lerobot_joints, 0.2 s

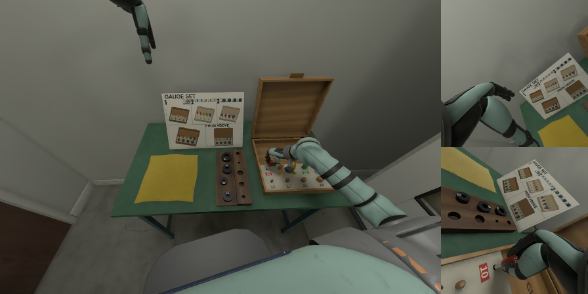R joints -2 50 -6 112 70 -71 17, 392 -341 92, 0 0 -100, 92 38 0, 10, tips 12 26 104, 17 49 105, 3 49 106. L joints 124 47 -82 87 124 -101 98, 486 41 544, 0 0 -100, -100 0 0, 81, tips 13 10 103, 18 -89 104, 3 -90 105. Torso joints 389. Base. Head -14 49. Camera 76 -21 658, 63 -16 -76, -25 -97 0
{"right_j1.pos": -2.0, "right_j2.pos": 49.9, "right_j3.pos": -6.4, "right_j4.pos": 112.5, "right_j5.pos": 70.3, "right_j6.pos": -70.7, "right_j7.pos": 17.2, "right_grip.pos": 12, "right_thumb_x.pos": 12.5, "right_thumb_y.pos": 26.4, "right_thumb_z.pos": 104.4, "right_index_x.pos": 17.4, "right_index_y.pos": 48.6, "right_index_z.pos": 105.5, "right_middle_x.pos": 2.8, "right_middle_y.pos": 49.0, "right_middle_z.pos": 105.7, "left_j1.pos": 123.8, "left_j2.pos": 47.4, "left_j3.pos": -82.2, "left_j4.pos": 87.3, "left_j5.pos": 123.8, "left_j6.pos": -100.8, "left_j7.pos": 98.3, "left_grip.pos": 100, "left_thumb_x.pos": 12.7, "left_thumb_y.pos": 10.3, "left_thumb_z.pos": 103.3, "left_index_x.pos": 17.8, "left_index_y.pos": -89.0, "left_index_z.pos": 104.3, "left_middle_x.pos": 3.4, "left_middle_y.pos": -89.5, "left_middle_z.pos": 105.3, "t1.pos": 389.2, "forward.pos": 0.0, "left.pos": 0.0, "turn_left.pos": 0.0, "pan.pos": -14.2, "tilt.pos": 48.7}

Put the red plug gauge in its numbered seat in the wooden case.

{"right_j1.pos": -1.9, "right_j2.pos": 49.8, "right_j3.pos": -6.4, "right_j4.pos": 112.3, "right_j5.pos": 70.3, "right_j6.pos": -70.6, "right_j7.pos": 17.0, "right_grip.pos": 0, "right_thumb_x.pos": 13.6, "right_thumb_y.pos": 38.4, "right_thumb_z.pos": 100.4, "right_index_x.pos": 16.7, "right_index_y.pos": 41.5, "right_index_z.pos": 102.5, "right_middle_x.pos": 3.5, "right_middle_y.pos": 44.5, "right_middle_z.pos": 103.8, "left_j1.pos": 123.8, "left_j2.pos": 47.4, "left_j3.pos": -82.2, "left_j4.pos": 87.4, "left_j5.pos": 123.8, "left_j6.pos": -100.8, "left_j7.pos": 98.3, "left_grip.pos": 100, "left_thumb_x.pos": 12.7, "left_thumb_y.pos": 10.3, "left_thumb_z.pos": 103.3, "left_index_x.pos": 17.8, "left_index_y.pos": -89.0, "left_index_z.pos": 104.3, "left_middle_x.pos": 3.4, "left_middle_y.pos": -89.5, "left_middle_z.pos": 105.3, "t1.pos": 389.2, "forward.pos": 0.0, "left.pos": 0.0, "turn_left.pos": 0.0, "pan.pos": -14.2, "tilt.pos": 48.7}
